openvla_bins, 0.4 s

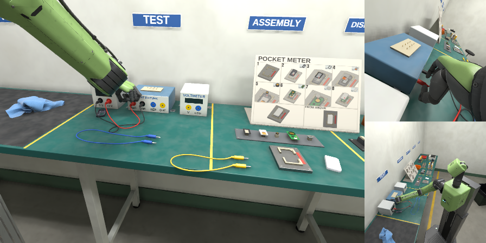R -235 -84 887, 8 80 60, 99 0 -13, 13, tips 17 27 106, 17 67 107, 7 43 72, -10 41 64. Base. Camera 367, 3 -90 -44

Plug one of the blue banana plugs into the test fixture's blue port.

123 117 113 133 126 123 34 128 128 128 128 128 128 128 128 128 128 128 129 128 128 128
